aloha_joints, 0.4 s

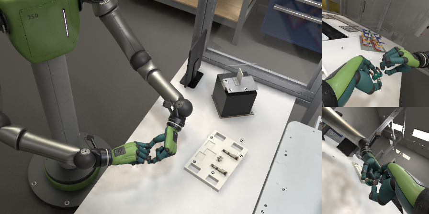R joints 47 16 -57 67 118 -31 -82, 635 85 110, 30 60 -74, 19 73 66, 12, tips 18 28 106, 17 66 107, 6 43 74, -10 41 65, -22 40 58. L joints 32 17 -13 69 78 -65 1, 630 108 98, -21 -81 -55, -97 26 -1, 20, tips 15 -23 124, 14 -71 125, 6 -45 63, -10 -43 56, -22 -42 51. Camera 1221 -334 1241, -51 41 -76, 57 82 6
[0.557, 0.297, -0.222, 1.203, 1.359, -1.139, 0.017, 0.21, 0.015, -0.023, 0.124, 0.014, -0.071, 0.125, 0.006, -0.045, 0.063, -0.010, -0.043, 0.056, -0.022, -0.042, 0.051, 0.816, 0.285, -0.991, 1.163, 2.059, -0.545, -1.431, 0.12, 0.018, 0.028, 0.106, 0.017, 0.066, 0.107, 0.006, 0.043, 0.074, -0.010, 0.041, 0.065, -0.022, 0.040, 0.058]

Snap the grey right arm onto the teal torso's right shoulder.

[0.563, 0.315, -0.231, 1.217, 1.329, -1.137, 0.050, 0.05, 0.016, -0.039, 0.120, 0.017, -0.054, 0.121, 0.006, -0.045, 0.063, -0.011, -0.043, 0.056, -0.022, -0.042, 0.051, 0.881, 0.456, -1.124, 1.363, 1.987, -0.402, -1.186, 0.12, 0.017, 0.028, 0.107, 0.017, 0.066, 0.107, 0.006, 0.044, 0.073, -0.010, 0.041, 0.066, -0.021, 0.039, 0.060]
